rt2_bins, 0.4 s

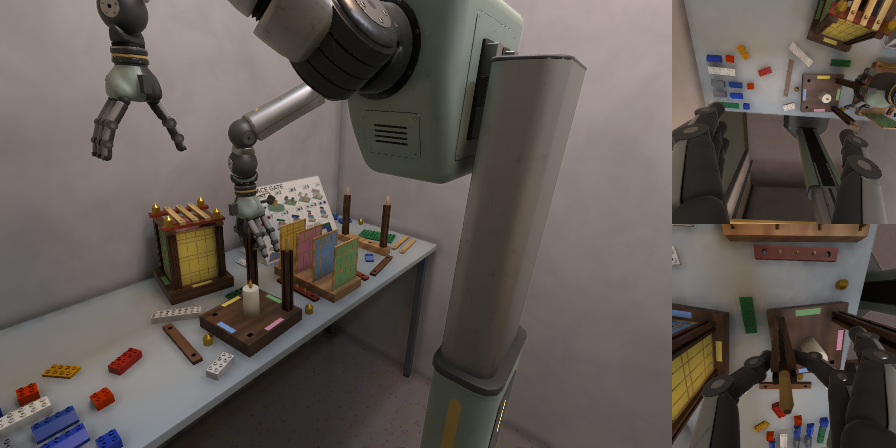R 527 49 197, -7 -1 -100, -100 -6 7, 15, tips 0 -19 143, 23 79 145, 0 14 145, -23 81 144. L 503 313 497, 1 0 -100, 0 -100 0, 126, tips 0 76 145, 23 -74 147, 0 -74 147, -23 -74 147. Base. Camera -227 610 604, 58 -74 -34, -77 -63 4

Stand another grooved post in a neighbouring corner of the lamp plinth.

0 128 128 129 128 128 128 220 128 110 135 128 129 128 128 155 142 128 128 128 128 128 128 128 128 128 0 128 128 128 128 128 128 128 128 128 128 128 128 128 128 128
